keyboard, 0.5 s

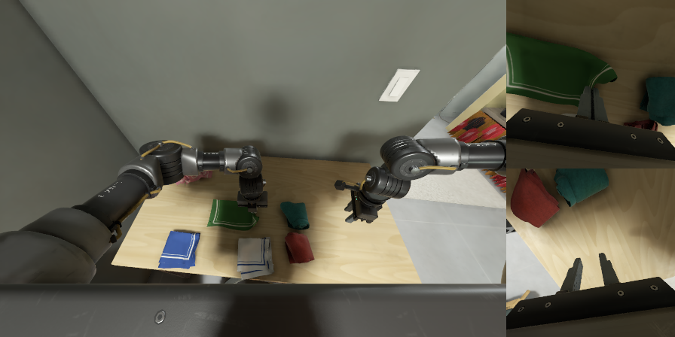R 340 571 238, 0 100 0, 26 0 97, 31. L 4 666 299, 5 100 0, 100 -5 -5, 2. Base. Head 0 52. Camera 1504, 0 79 61, 100 0 0

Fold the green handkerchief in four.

L> r1 x2
